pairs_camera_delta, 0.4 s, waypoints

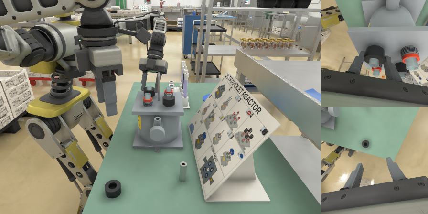R -113 -9 439, -1 89 46, 47 41 -78, 58. L -45 -75 865, -16 99 -3, 95 15 -27, 46. Base. Camera 523, 1 -89 -45

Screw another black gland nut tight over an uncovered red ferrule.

R: position x=+0 y=+0 z=+0 rotation rx=+0.0 ry=-0.4 rz=-0.4 | L: position x=+4 y=+1 z=-2 rotation rx=-0.1 ry=+33.6 rz=+16.9 grip=-9 | base forward=+0 left=+0 turn_left=+0.0
